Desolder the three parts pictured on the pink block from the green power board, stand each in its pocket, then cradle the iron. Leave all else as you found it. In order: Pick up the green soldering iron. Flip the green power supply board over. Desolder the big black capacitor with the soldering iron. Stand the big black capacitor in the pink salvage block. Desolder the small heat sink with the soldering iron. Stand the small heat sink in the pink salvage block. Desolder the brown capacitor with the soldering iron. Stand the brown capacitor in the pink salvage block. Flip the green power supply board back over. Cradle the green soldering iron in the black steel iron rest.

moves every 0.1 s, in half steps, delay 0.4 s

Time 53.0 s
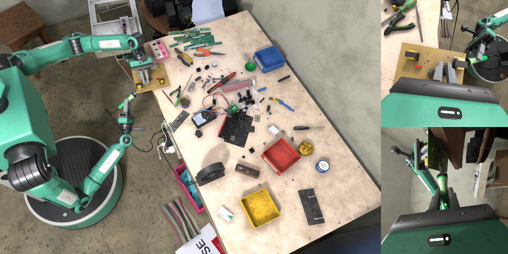C564 R419823451503466594514593533021e366844322 L445808466515583447404499472010e351791516

hold
hold
hold
hold
hold
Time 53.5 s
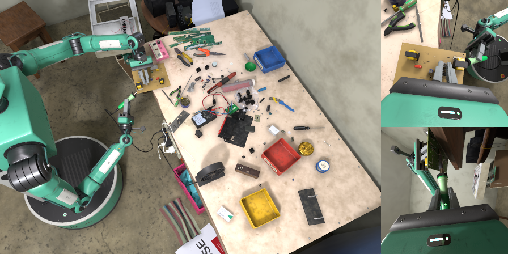C564 R419823451503466594514593533021e366844322 L445808466515583447404499472010e351791516

hold
hold
hold
hold
hold
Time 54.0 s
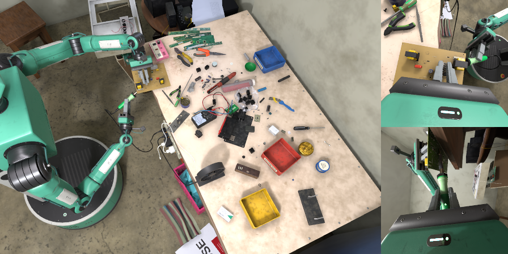C564 R419823451503466594514593533021e366844322 L445808466515583447404499472010e351791516

hold
hold
hold
hold
hold
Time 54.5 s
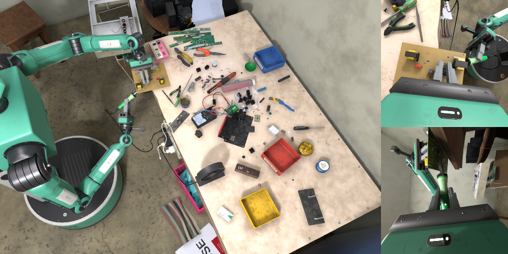C564 R419823451503466594514593533021e366844322 L445808466515583447404499472010e351791516

hold
hold
hold
hold
hold
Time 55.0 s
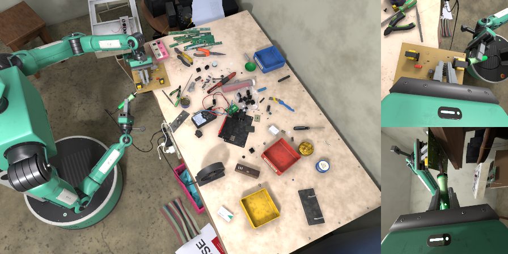C564 R419823451503466594514593533021e366844322 L445808466515583447404499472010e351791516

hold
hold
hold
hold
hold
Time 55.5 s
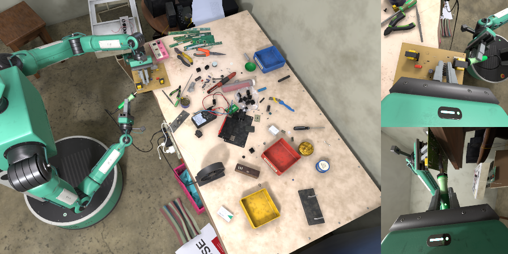C564 R419823451503466594514593533021e366844322 L445808466515583447404499472010e351791516

hold
hold
hold
hold
hold
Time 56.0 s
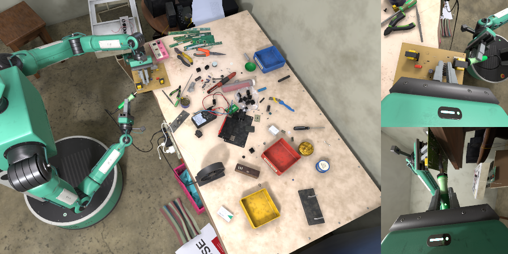C564 R419823451503466594514593533021e366844322 L445808466515583447404499472010e351791516

R499500498
R499502498
R497504497
R498504494
R499502493
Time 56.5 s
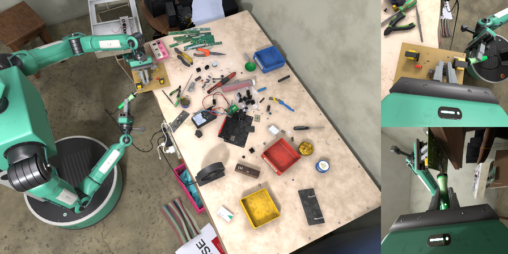C564 R419823451503466594514593533021e366844322 L445808466515583447404499472010e351791516

R499498493
hold
R499494498
R499492498
hold
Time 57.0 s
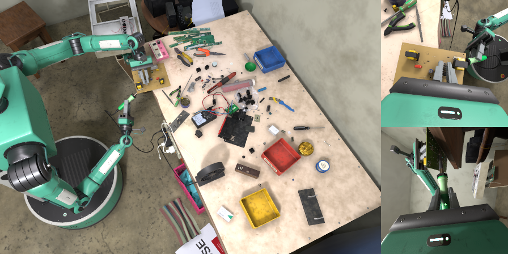C564 R419824450503466594514593533021e365844321 L445808466515583447404499472010e351791516

hold
hold
hold
hold
hold
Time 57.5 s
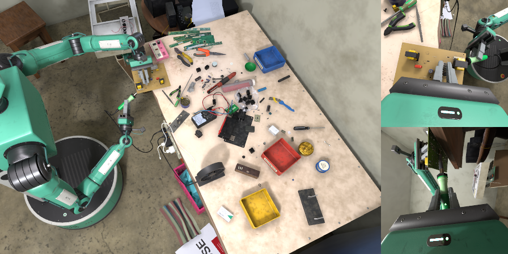C564 R419823450503466594514593533021e365844321 L445808466515583447404499472010e351791516

hold
hold
hold
hold
hold
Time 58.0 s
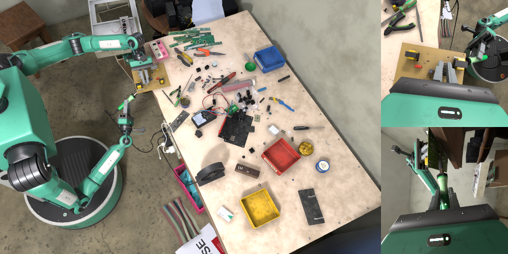C564 R419823450503466594514593533021e365844321 L445808466515583447404499472010e351791516

R500496500
hold
hold
hold
hold
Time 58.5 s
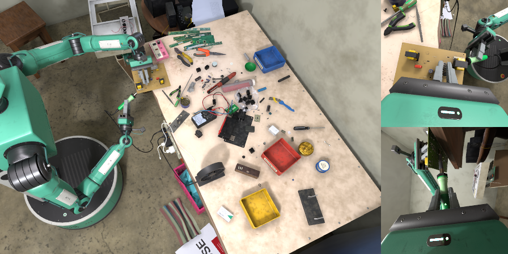C564 R419823450503466594514593533021e365844321 L445808466515583447404499472010e351791516

hold
hold
hold
hold
hold
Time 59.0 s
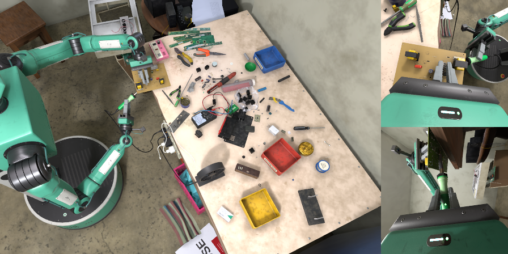C564 R419823450503466594514593533021e366844321 L445808466515583447404499472010e351791516

hold
R498496501
hold
hold
hold
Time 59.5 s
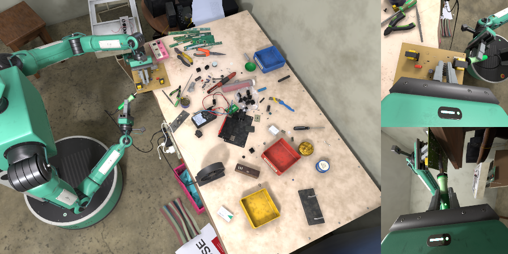C564 R419823450503466594514593533021e366844321 L445808466515583447404499472010e351791516

hold
hold
hold
hold
hold
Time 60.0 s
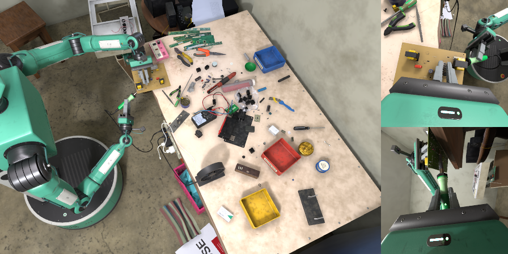C564 R419823451503466594514593533021e366844321 L445808466515583447404499472010e351791516

hold
hold
hold
R500496500
hold
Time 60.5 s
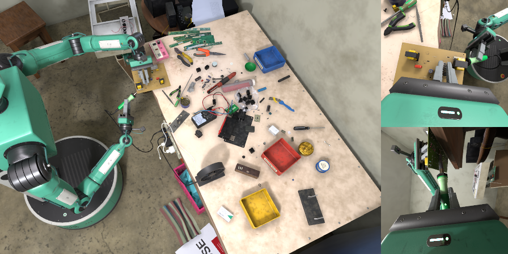C564 R419823451503466594514593533021e366844321 L445808466515583447404499472010e351791516

R500496500
hold
R499496498
hold
hold
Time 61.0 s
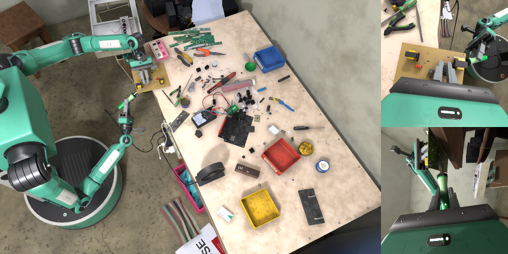C564 R419823451503466594514593533021e366844321 L445808466515583447404499472010e351791516

hold
hold
hold
hold
hold
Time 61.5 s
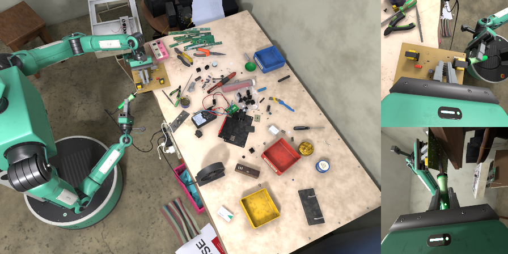C564 R419823451503466594514593533021e366844321 L445808466515583447404499472010e351791516

hold
hold
hold
hold
hold
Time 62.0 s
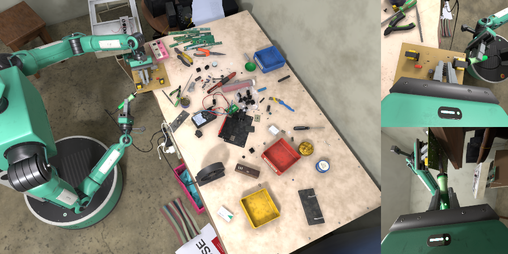C564 R419823451503466594514593533021e366844321 L445808466515583447404499472010e351791516

hold
hold
hold
hold
hold
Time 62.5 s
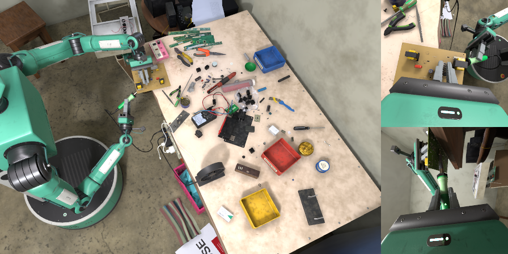C564 R419823451503466594514593533021e366844321 L445808466515583447404499472010e351791516

hold
hold
hold
hold
hold
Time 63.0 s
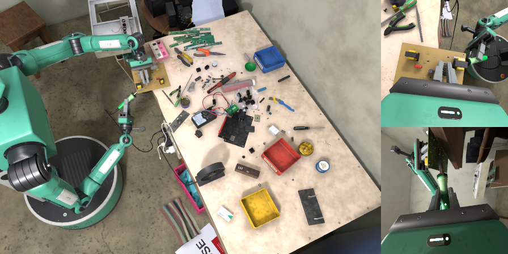C564 R419823451503466594514593533021e366844321 L445808466515583447404499472010e351791516

hold
hold
hold
hold
hold
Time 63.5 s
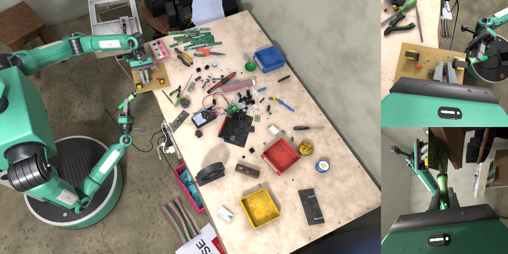C564 R419823451503466594514593533021e366844321 L445808466515583447404499472010e351791516

hold
hold
hold
hold
hold
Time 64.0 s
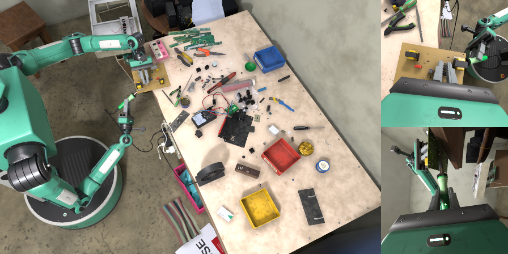C564 R419823451503466594514593533021e366844321 L445808466515583447404499472010e351791516

hold
hold
hold
hold
hold
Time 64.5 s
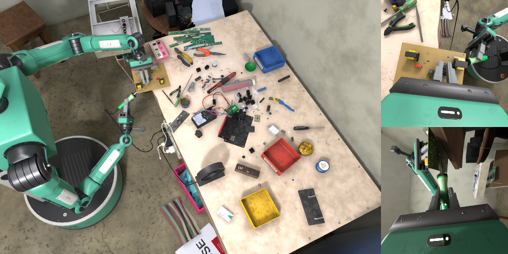C564 R419823451503466594514593533021e366844321 L445808466515583447404499472010e351791516

hold
hold
hold
hold
hold
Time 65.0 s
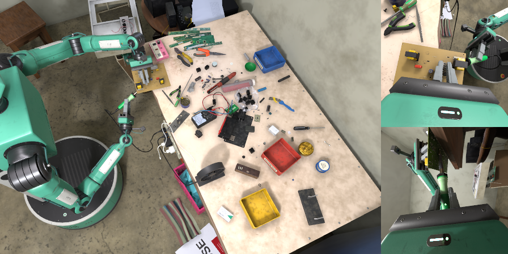C564 R419823451503466594514593533021e366844321 L445808466515583447404499472010e351791516

hold
hold
hold
hold
hold
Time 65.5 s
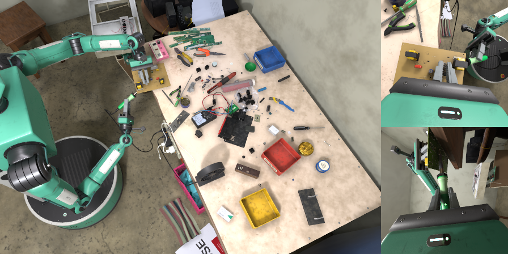C564 R419823451503466594514593533021e366844321 L445808466515583447404499472010e351791516

hold
hold
hold
hold
hold
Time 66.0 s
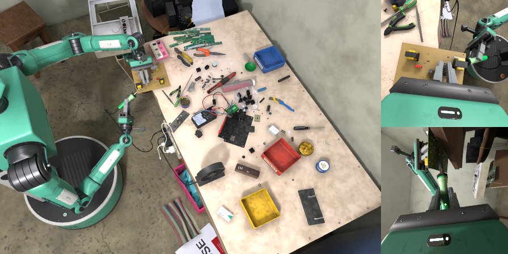C564 R419823451503466594514593533021e366844321 L445808466515583447404499472010e351791516

hold
hold
hold
hold
hold
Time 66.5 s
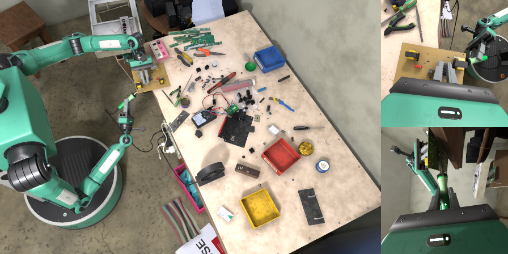C564 R419823451503466594514593533021e366844321 L445808466515583447404499472010e351791516

hold
hold
hold
hold
hold
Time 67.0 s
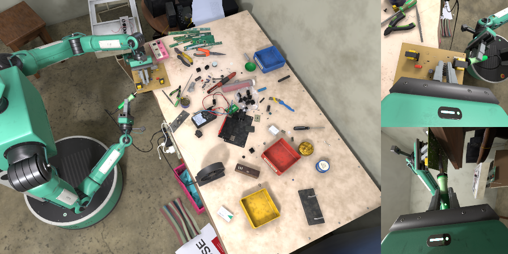C564 R419823451503466594514593533021e366844321 L445808466515583447404499472010e351791516

hold
hold
hold
hold
hold
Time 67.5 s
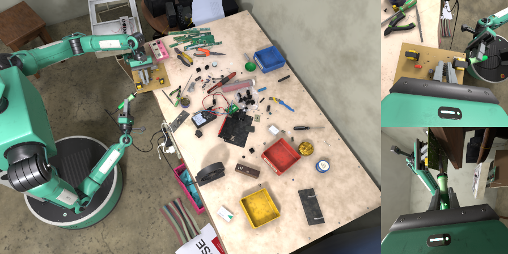C564 R419823451503466594514593533021e366844321 L445808466515583447404499472010e351791516

hold
hold
hold
hold
hold
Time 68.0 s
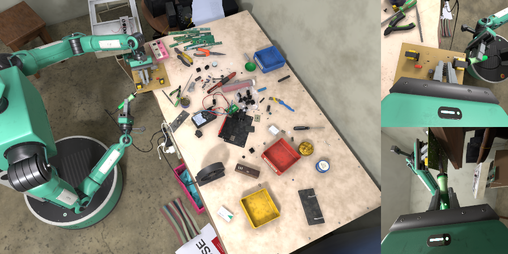C564 R419823451503466594514593533021e366844321 L445808466515583447404499472010e351791516

hold
hold
hold
hold
hold
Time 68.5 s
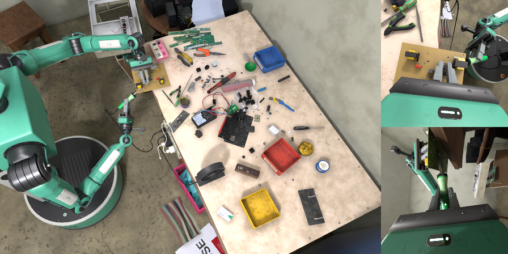C564 R419823451503466594514593533021e366844321 L445808466515583447404499472010e351791516

hold
hold
hold
hold
hold
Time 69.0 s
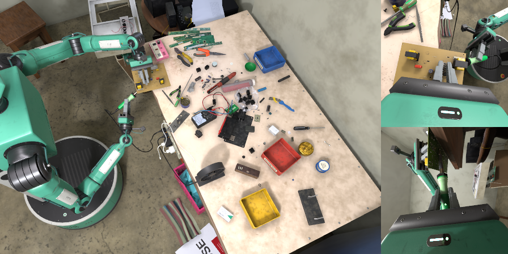C564 R419823451503466594514593533021e366844321 L445808466515583447404499472010e351791516

hold
hold
hold
hold
hold
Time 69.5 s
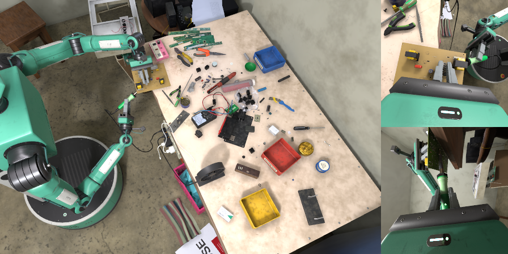C564 R419823451503466594514593533021e366844321 L445808466515583447404499472010e351791516

hold
hold
hold
hold
hold
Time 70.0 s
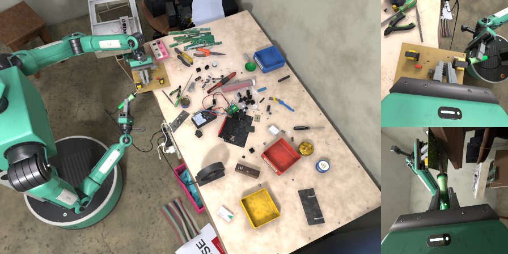C564 R419823451503466594514593533021e366844321 L445808466515583447404499472010e351791516

hold
hold
hold
hold
hold
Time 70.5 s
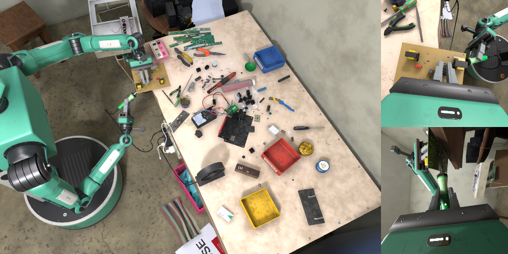C564 R419823451503466594514593533021e366844321 L445808466515583447404499472010e351791516

hold
hold
hold
hold
hold
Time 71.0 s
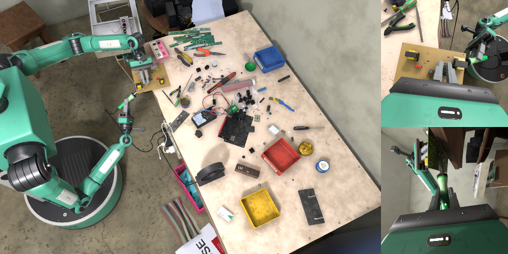C564 R419823451503466594514593533021e366844321 L445808466515583447404499472010e351791516

hold
hold
hold
hold
hold
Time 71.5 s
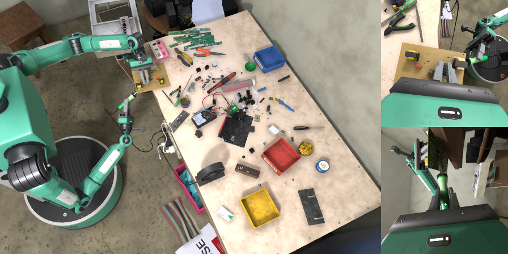C564 R419823451503466594514593533021e366844321 L445808466515583447404499472010e351791516

hold
hold
R499500498
R499502498
R499504496 L499496498
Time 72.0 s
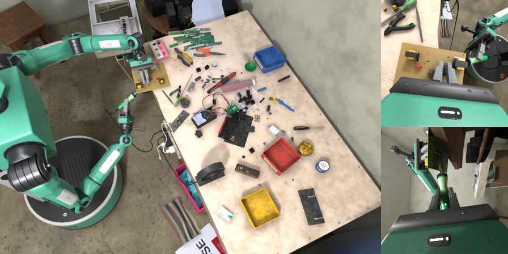C564 R419823451503466594514593533021e366844321 L445808466515583447404499472010e351791516

R501504492 L499494498
R503502487
R503500487 L499494498
R502498490
R502496493
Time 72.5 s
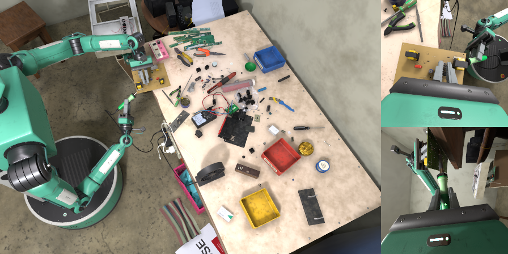C564 R419824451503466594514593533021e366844321 L445808466515583447404499472010e351791516

R501496494
L499496498
hold
hold
R499496498
